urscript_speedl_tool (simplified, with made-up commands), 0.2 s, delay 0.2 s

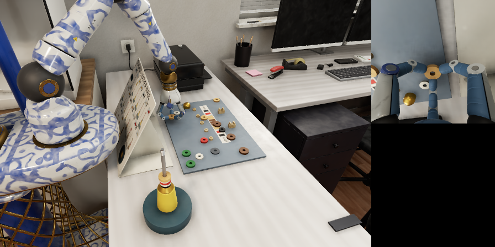R -69 580 875, 1 100 1, -88 0 48, 27, tips 0 -22 132, 18 11 132, -19 10 132. Base. Camera 607, -1 57 82, 100 1 0

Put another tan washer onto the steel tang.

speedl(in_tool([0.074, -0.118, -0.161, 0.03, 0.03, 0.61]), a=5)
rq_move(233)
set_thumb([0.000, 0.000, 0.000])
set_index([0.000, 0.000, 0.000])
set_middle([0.000, 0.000, 0.000])
set_base([0.000, 0.000, 0.00])
